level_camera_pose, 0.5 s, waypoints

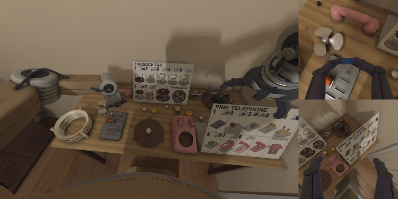R 297 241 204, 40 85 34, 64 0 -77, 126, tips 0 -74 146, 0 74 147. L -215 573 433, -19 87 45, 92 0 39, 29, tips 0 22 145, 0 -24 146. Base. Camera 1461, 0 77 64, 100 0 0
R574560301540585534564500423126t500500500i500500500 L446643358481587545592500539029t500500500i500500500 B500500500

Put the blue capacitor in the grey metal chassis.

R574560301541585534564500423126 L446643358481588545592500539014t500465480i500551466 B516454474
